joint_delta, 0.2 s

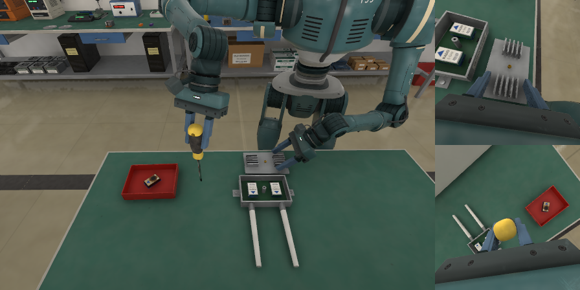R joints 106 52 -108 93 -97 71 -127, 566 -306 246, 35 -7 -93, -19 -98 1, 33. L joints 14 11 -48 103 -142 63 -26, 363 -93 28, 17 -68 -71, -97 -25 1, 70. Torso joints 442. Base. Camera 922 -157 591, -70 -19 -69, -25 97 -1

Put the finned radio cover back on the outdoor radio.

R500500500500500500500467 L500500500500500500500460 B500500500
